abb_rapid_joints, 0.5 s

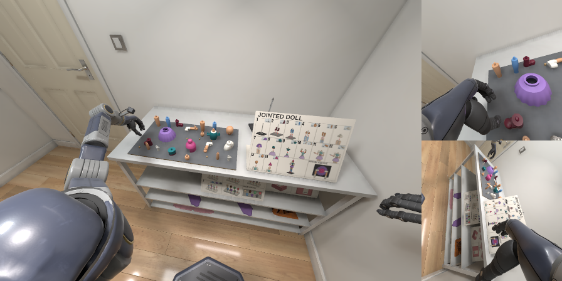R joints 91 65 -45 114 98 -101 -49, 358 -362 254, 30 -17 -94, 51 86 0, 96, tips 15 -12 123, 21 106 124, 4 106 125, -13 107 122, -28 104 102. L joints 62 70 -41 31 62 -62 -14, 562 646 89, 12 -24 -96, -88 -47 0, 36, tips 15 -21 124, 24 -72 125, 7 -73 125, -10 -40 66, -21 -39 59. Torso joints 481. Base. Camera 110 31 608, 69 27 -68, 36 -93 0
T_ROB_R: MoveAbsJ [91.1,65.5,-44.7,113.7,97.8,-100.7,-49.3], vmax, fine, tool0;
T_ROB_R: g_MoveTo 96.0;
T_ROB_R: Set_thumb [14.9,-12.1,123.1];
T_ROB_R: Set_index [21.1,105.7,124.2];
T_ROB_R: Set_middle [4.0,106.3,125.3];
T_ROB_R: Set_ring [-12.5,106.7,121.6];
T_ROB_R: Set_little [-28.1,104.4,102.2];
T_ROB_L: MoveAbsJ [61.9,70.5,-40.5,30.8,61.5,-62.1,-13.9], vmax, fine, tool0;
T_ROB_L: g_MoveTo 36.2;
T_ROB_L: Set_thumb [15.1,-21.3,123.9];
T_ROB_L: Set_index [23.8,-72.3,125.0];
T_ROB_L: Set_middle [6.7,-72.6,124.9];
T_ROB_L: Set_ring [-10.3,-39.9,65.7];
T_ROB_L: Set_little [-21.5,-39.4,59.4];
Set_torso [480.9];
Set_base [0.0,0.0,0.0];

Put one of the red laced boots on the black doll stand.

T_ROB_R: MoveAbsJ [91.2,65.2,-44.9,113.8,97.7,-100.6,-49.4], vmax, fine, tool0;
T_ROB_R: Set_thumb [14.9,-12.0,123.1];
T_ROB_L: MoveAbsJ [60.1,73.0,-41.6,26.5,68.2,-67.7,-37.1], vmax, fine, tool0;
T_ROB_L: g_MoveTo 36.8;
T_ROB_L: Set_thumb [15.2,-21.1,124.0];
T_ROB_L: Set_index [23.7,-72.5,125.1];
T_ROB_L: Set_middle [6.8,-72.5,124.9];
T_ROB_L: Set_ring [-10.3,-39.8,65.7];
T_ROB_L: Set_little [-21.2,-39.5,59.3];
Set_torso [482.0];
